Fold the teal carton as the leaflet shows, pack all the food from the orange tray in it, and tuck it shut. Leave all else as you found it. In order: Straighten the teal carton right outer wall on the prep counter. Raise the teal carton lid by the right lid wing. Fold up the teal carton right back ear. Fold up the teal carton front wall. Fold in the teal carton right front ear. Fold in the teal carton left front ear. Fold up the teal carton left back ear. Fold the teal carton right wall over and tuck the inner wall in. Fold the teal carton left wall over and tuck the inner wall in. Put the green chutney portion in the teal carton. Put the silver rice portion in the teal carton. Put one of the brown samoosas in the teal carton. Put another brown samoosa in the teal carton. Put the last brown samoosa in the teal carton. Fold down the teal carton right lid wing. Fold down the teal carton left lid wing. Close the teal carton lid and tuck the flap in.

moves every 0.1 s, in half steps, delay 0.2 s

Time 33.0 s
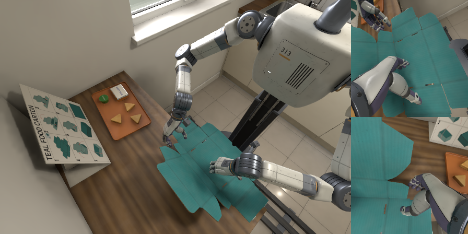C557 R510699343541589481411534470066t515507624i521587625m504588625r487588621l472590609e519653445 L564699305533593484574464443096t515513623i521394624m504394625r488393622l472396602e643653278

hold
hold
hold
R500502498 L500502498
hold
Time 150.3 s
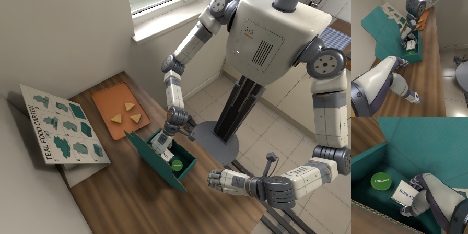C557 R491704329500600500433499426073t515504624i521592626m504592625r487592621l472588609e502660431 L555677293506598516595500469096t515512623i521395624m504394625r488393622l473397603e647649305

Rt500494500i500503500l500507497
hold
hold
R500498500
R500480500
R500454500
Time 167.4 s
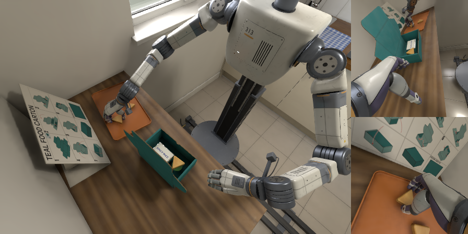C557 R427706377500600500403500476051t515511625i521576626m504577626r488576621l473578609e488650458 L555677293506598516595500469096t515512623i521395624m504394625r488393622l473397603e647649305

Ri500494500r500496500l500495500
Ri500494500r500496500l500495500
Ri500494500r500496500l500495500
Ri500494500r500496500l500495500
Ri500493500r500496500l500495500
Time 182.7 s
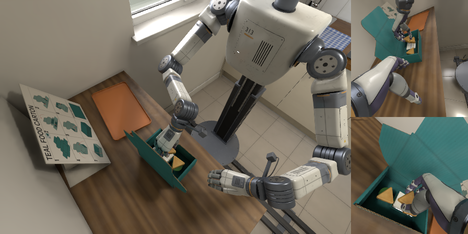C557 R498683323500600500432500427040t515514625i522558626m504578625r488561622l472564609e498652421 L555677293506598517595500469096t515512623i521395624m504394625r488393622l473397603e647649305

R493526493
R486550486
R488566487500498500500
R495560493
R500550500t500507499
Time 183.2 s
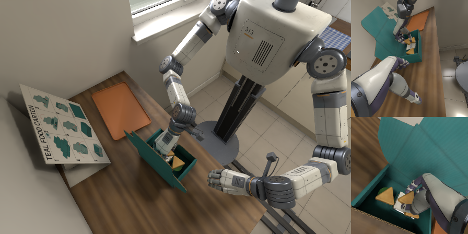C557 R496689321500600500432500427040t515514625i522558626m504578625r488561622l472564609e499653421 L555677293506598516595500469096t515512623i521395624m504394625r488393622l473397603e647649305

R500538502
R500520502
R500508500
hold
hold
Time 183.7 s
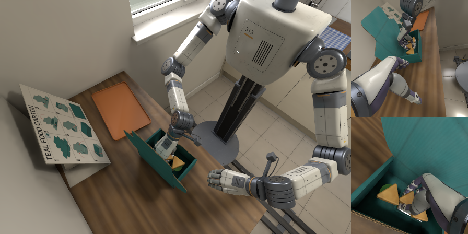C557 R496699321500600500432500426039t516514625i522558626m504578625r488561622l472564609e502656422 L555677293506598516595500469096t515512623i521395624m504394625r488393622l473397603e647649305

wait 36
Rt500505500i499498499m500499500r500499500 Lt500489501i500510501m500507500r500507500l500506503
Rt500501500i500499500r500499500 Lt500484501i500515501m500512500r500512500l500510505
R500498500t500499500i500501500m500501500r500501500l500501500 Lt500486501i500513501m500512500l500511505
Rt500497500i500503500m500504500r500504500l500504500 Lt500488500i500511500m500512500r500510499l500511503
Rt500495500i500507500m500506500r500505500l500507500 Lt500487500i500511500m500512500r500511500l500512501
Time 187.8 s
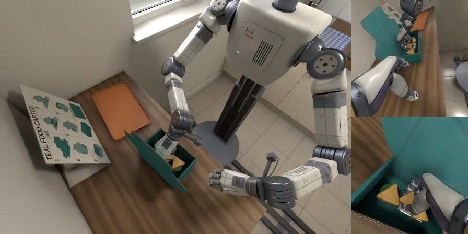C557 R496699321500600500432500426041t516513625i521559626m504578625r488561622l472564609e502656422 L555677293506598516595500469079t515499624i521407625m504403625r488402622l473406607e647649305

Rt500488500i500528499m500515500r499528499l500523500 Lt500488500i500510500m500512500r500512500l500512500
Rt500494500i500527499m500510500r500526499l499519500 Lt500489500i500511500m500512500r500512500l500510500
Rt500499500m500504500r500517499l501512499 Lt500491500i500507500m500512500r500512500l500505500
Ri500505500r501503500 Lt500498500i500506500m500505500r500510500l500503500
Rm500499499l501502500 Lt500498500i500504500m500504500r500505500
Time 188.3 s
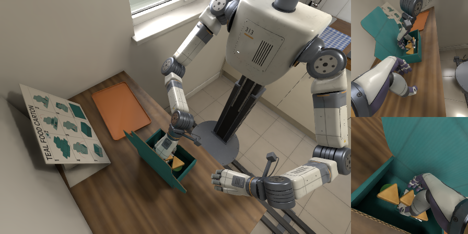C557 R496698321500600500432500426070t515504625i521586625m504591626r487588621l472586610e502656422 L555677293506598516595500469044t515482625i521424626m504422625r488420622l473424609e647649305

Rr500499500 Lt500497499i500504499r500503500l500501500
Rl500502500 Lt501487497i500508498m500504499
Lt500496499i500502499m500501499
Lt500503501i500498501m499500500
R500492502 Li500496501
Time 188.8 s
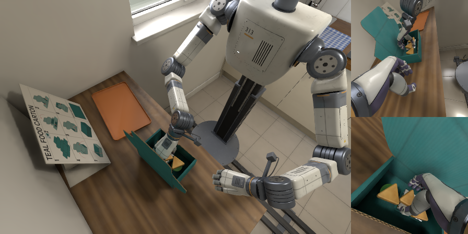C557 R496698321500600500432500426068t515506625i521588626m504589625r487588621l473589609e502656422 L555677293506598516595500469026t515472623i521433624m504429625r488428622l473426609e647649305

R507468509 Lm500500501
R512438519m500499501e481488506 Li500499500
R518416536m500498501e473484513
R517414544
R512442533502500500500m500499500
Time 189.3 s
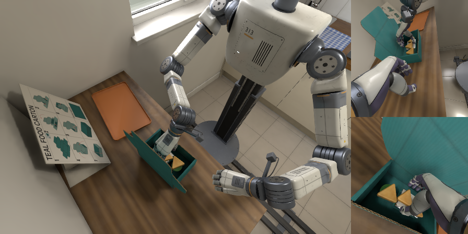C557 R498690323500600499432499426068t515506625i521588626m504589625r487588621l473588609e500656423 L555677293506598517595500469034t515478624i521429625m504429626r488428622l473426609e647649305

hold
hold
R500502498
R500500500
hold
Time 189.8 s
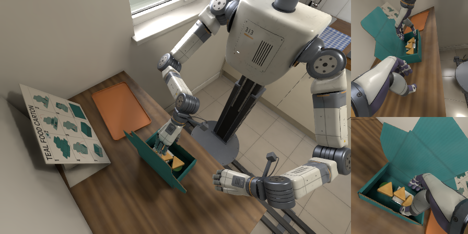C557 R500681329500600500432500426067t515506625i521588626m504588626r487588621l473588609e497654426 L555677293506598517595500469034t515478624i521429625m504429626r488428622l473426609e647649305

hold
R500498500 L500498502
hold
hold
R502500500
hold
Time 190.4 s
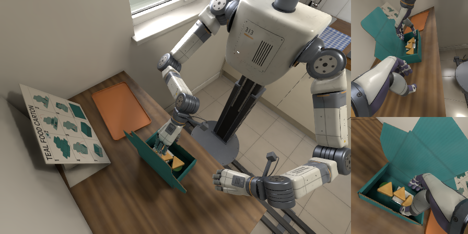C557 R500681329500600500432500426067t515506625i521588626m504588626r487588621l473588609e497653426 L555677293506598516595500469034t515478624i521429625m504429626r488428622l473426609e647649305

Rm500499500r500499500
R481494512493502495500t500510500i500490500m500488500r500488500l500490500 L489496493508488503500
R455484529484504488500 L476490483519472508500
R431476544478506480500t500510500i500490500m500488500r500488500l500492499 L463486476527458511500
R423472547475508479500t500509500i500494500r500495500l499499499 L459484475530454513500
R423472547475508479500t500503500i500494500m500496500r500496500l499497500 L459484475532454512500
R427474547475508479500t499503500l500496500e480490585 L463486474532454512500
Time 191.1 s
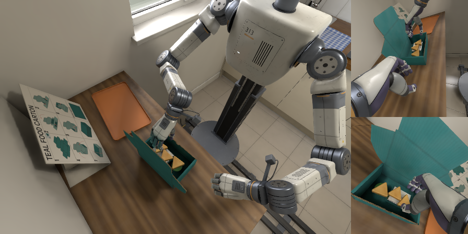C557 R493678333507599492431499428047t515515625i521578626m504575626r487576622l473578609e494654434 L551675291498596527599506484034t515478624i521429625m504429626r488428622l473426609e645651306

R429474547475506479500t500503499i499496499m500498499 L465488474532454512500
R427474547475506479500t500510498i499494499m500497499 L463486474532454512500
R425476545473506477500t500502500i500499500m501500500 L461486476531454510500
R423478543473508477500i500502500m500501500 L461486476529454511500
R425478533471508475500 L463488478530454513500
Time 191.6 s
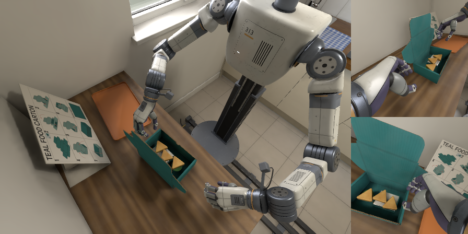C557 R476671344523593470426497433032t515524624i521570625m504570625r487572622l473574609e490652455 L540671285474584547595515526034t515478624i521429625m504429626r488428622l473426609e643655310

R428480521469510473500 L463486478530454513500
R432486504466510472500t500499500 L463488478532454512500
R437492491466510472500 L461488478532454512500
R441496481466510470500 L461488478532452512500
R447498476466510470500 L461486478532452512500
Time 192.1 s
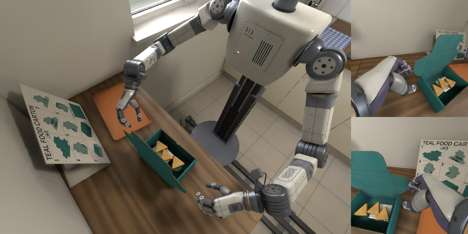C557 R458665350539575446421497439034t515523625i521571625m504571625r487572622l473574609e490650465 L530667280447567551576511564034t515478624i521429625m504429626r488428622l473426609e639661315

R459498481475508477500 L470488485525464509500
R481498490487504489500 L485496494
R496498496
hold
hold
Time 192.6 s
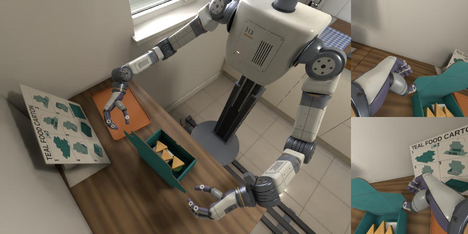C557 R447663345548551429417500445034t515522625i521572625m504571625r487572622l473574609e492654460 L521663276426551544551500586034t515478624i521429625m504429626r488428622l473426609e633666321

L500500500
hold
R500502500 L498500500
hold
L500502500
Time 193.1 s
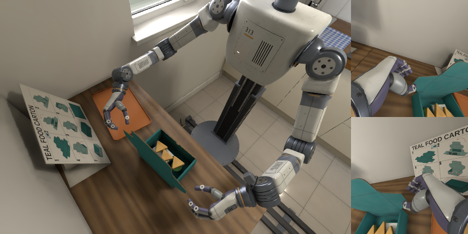C557 R447663345547551428417500445034t515522625i521572625m504571625r487572622l473574609e492654460 L521663276426551544551500586034t515478624i521429625m504429626r488428622l473426609e633666321

R500500498
hold
hold
R511500487500498500500t500506500i500496500m500496500r500495500l500495500 L485500510t500495500i500505500m500506500r500505500l500505500
R523500471 L468500522
R530502462502496500500t500506500i500496500m500496500r500495500l500495500 L459498529t500495500i500505500m500506500r500505500l500505500
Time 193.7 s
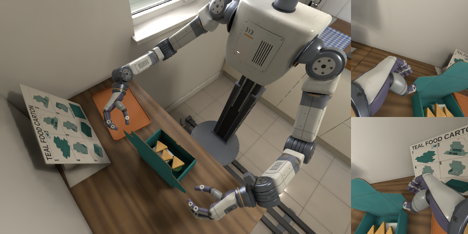C557 R447664345547551428417500445034t515522625i521572625m504571625r487572622l473574609e492654460 L521664276426551544551500586034t515478624i521429625m504429626r488428622l473426609e633666321

R528500463502496500500t500505500i500496500m500496500r500495500l500495500 L461498525t500495500i500505500m500506500r500505500l500505500
R517500476500496500500t500505500i500496500m500496500r500495500l500495500 L476500517t500496500i500505500m500506500r500505500l500505500
Rt500504500i500496500m500496500r500495500l500495500 Lt500496500i500505500m500506499r500505500l500505500
Rt500505500i500496500m500496500r500495500l500495500 L500500502t500495500i500505500m500506499r500505500l500505500
Rt500505500i500496500m500496500r500495500l500495500 L500498500t500495500i500505500m500506500r500505500l500505500
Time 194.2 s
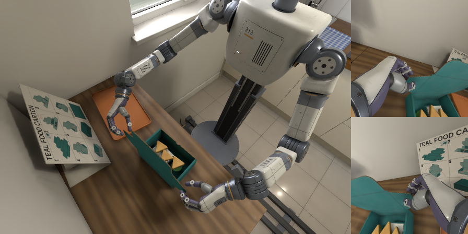C557 R453664337549552430418500442019t515531625i521565625m504565625r487564622l472566609e492655454 L513664281427551544552500586017t515470625i521437625m504439626r488437622l472434609e627667323

Rt500505500i500496500m500496500r500495500l500495500 Lt500495500i500505500m500505500r500505500l500506500
R502500502500504500500t500505500i500496500m500496500r500495500l500495500 L500500502500498500500t500495500i500505500m500505500r500505500l500506500
R518502512502522500500t500505500i500495500m500495500r500495500l500495500 L510502519500480498500t500495500i500506500m500504500r500505500l500506500
R537502522502540500500t500501499i500495500m500495500r500499500l500495500 L521502538500460498500t500498499i500502499m500501499r500507500l500507500
R553500526500552500500t500500499i500495500m500495500 L522500554500446500500t500493497i500503498m500503498r500504499
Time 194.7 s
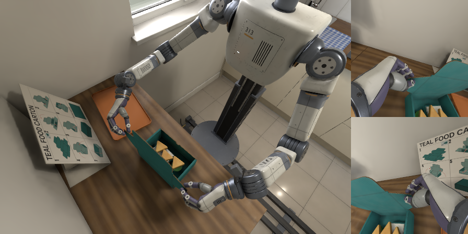C557 R453664337549552430418500443006t515538625i521559625m504559625r487556622l472558609e492655455 L513664281426551544551500586003t515464625i521445626m504446626r488444622l472443609e627667323

R557498522498556500500i500495500m500501500 L517500558500442500500t501486494i500505497m500504497e480548621
R555498510498558500500t501506499i500499499m500499499r501497499l500498500 L505500556502442502500t502482493i499506497m500505497r500504498e471534612
R555500502498558500500t502513497i500497498m500498499 L498500553502442500500t502484494r501505498e464524601
R559502489500558498500t502518494i500494497m500495498r501495498l502498499e638564421 L488502556502442502500e447516597
R558502481500558498500i499489495m501494497e613540420 L478504555502442500500i500507498m501505498e439506584
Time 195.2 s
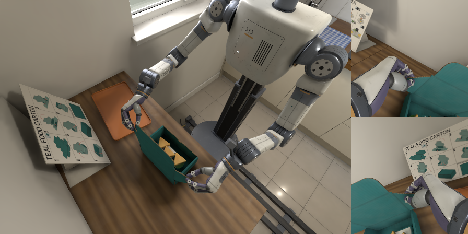C557 R462664342517552417402499480002t515538624i521553626m504556625r487557623l471553610e510668458 L517663290415552511513501599000t515461624i521448624m503447625r487446622l472450609e626677346

R555502471500558498500i499487495m501493497e585520422 L468504552502442500500r500503499e431498564
R549504472498554500500t501513495i499488495m501495498r500499500l500501500e555508433 L465506546500446500500i500508497e432492540
R541510487498534500500i500489496e523504473 L482512538498464502500e473496513
R537518506496516502500i499488496e498502518 L506522534m500502500r500501500e517504490
R533528520e484500548 L522530532498498502500e548506476
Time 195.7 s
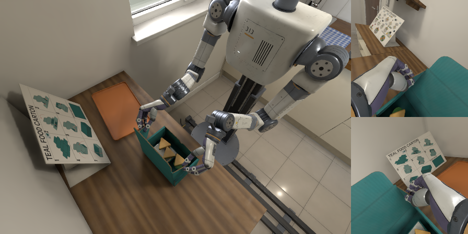C557 R473663339476552418404500528000t516542624i521557626m504554625r488553621l473551609e534678441 L514663301420552470465500594000t517461624i521447625m504449624r488450621l472450609e612679364

R531536525496498502500e478500557 L524534533498502502500e553506474
R527540521e480498555 L520538530498502502500e551504472
R522546518498498500500e493500547 L515542524498502502500e547502468
R520550516500498500500 L513544523498502500500t499485495r500501500e542500467
R518554514500498500500 L512548521498502500500e538498465
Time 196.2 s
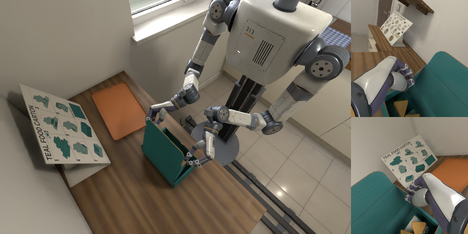C557 R480668344468548418406498535000t517542624i521556626m505555625r488553621l473552609e532678450 L518668308421548463458501591000t517461624i521446625m504449625r488451621l472450609e620680360

R514556513500498500500t498514494i500488495r500499500 L510550517498502502500e534496468
R511556511500498500500 L508548515e530496480
R507540505i499490496m499497499 L501532510500502500500
L496516504
R498514496502500498500
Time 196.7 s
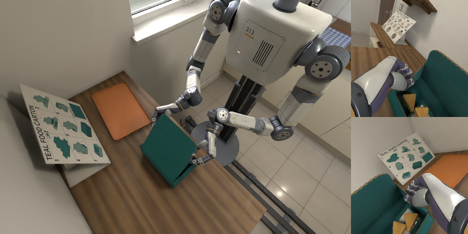C557 R484676348468545417406497535000t518540624i522555625m505553625r488552621l473552609e535678459 L522677313420545461458503591000t516461624i521445625m504449625r488452621l472450609e630679353

hold
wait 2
R498512498t499508497i500495498m500499499
R498510500t500499500i500499500m500499500
Rt500498500i500502500m500502500r500502500l500502500
R500506504502496498500t499496500i500504500m500505500r500505500l500505500
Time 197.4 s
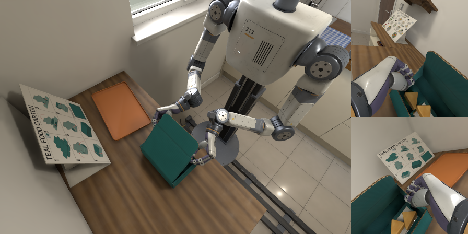C557 R485679349467544417406497535000t517540624i521556625m504553625r488552621l473552609e536679459 L523680314419545462458503591000t516461624i521445625m504449625r488452621l472450609e631679353

R513500525502488500500t499490500i500510500m500513501r500508500l500511500 Lt499486495i499511496r500501500
R523488546502478500500t498478500i500521499m500519500r500519501l499523501 Li499512495
R522462552512468499500t499475500i500526499m500521500r500524501l499527501e445470581
R513436543522462497500t499482500i500517500m500516500l500518500e407456561
R503412526534458496500m500511500r500512500l501508499e376446527
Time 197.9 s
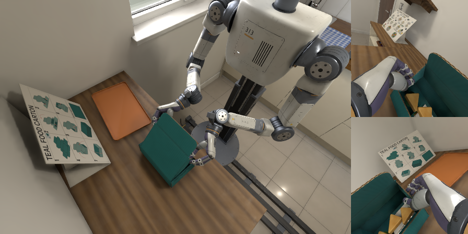C557 R488679353474546415404497528025t516528625i521568625m503566625r488562621l472565609e535677467 L522680313419545462458503591000t515461624i521446625m504448625r488453621l472450609e630679353

R497402512540458495500r500507499l501505499e368440491
R496398500544458497500i500499500e368436457
R499404492545458503500
R505416471545460509500
R511434452542462517500
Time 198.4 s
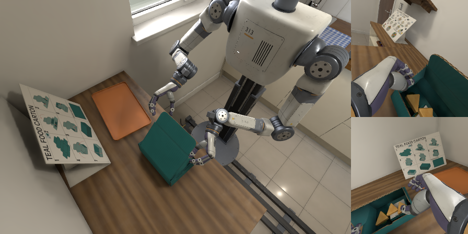C557 R490662360500565424400497498060t515510625i521585625m503584625r488584622l472585609e508665472 L522680314419545462459503591000t515461624i521447625m504448625r488453621l472450609e630679353

R516450430541464525500
R520462415538466534500
R523468407536468536500
R523472407534468536500e478434378
R525474406534468536500
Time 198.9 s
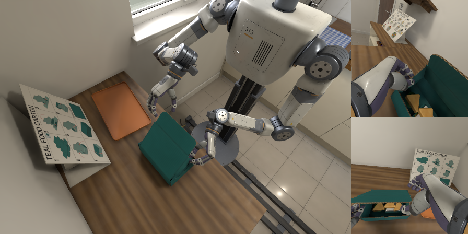C557 R493645349507590458408490462060t515509625i521584625m503584625r488585621l473587609e489651444 L522680314419546462459503591000t515461624i521447625m504448625r488453621l472450609e630679353

R527482408530470535500
R534498413523478525500
R538518425514486514500
R534534448
R529542472500498502500
